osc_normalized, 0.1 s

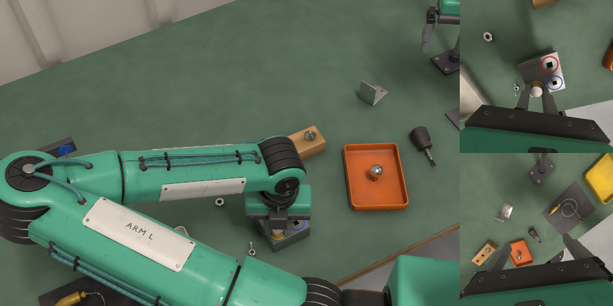R 665 22 1077, 0 0 -100, 0 -100 0, 110. L 336 322 904, -2 0 -100, 12 -99 -1, 24. Camera -151 266 1858, 55 15 -82, 16 -98 -7

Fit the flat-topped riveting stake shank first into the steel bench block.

[0.000, 0.000, 0.000, 0.000, 0.000, 0.000, -1.00, 0.000, 0.000, 0.000, 0.000, 0.000, 0.000, -0.02]
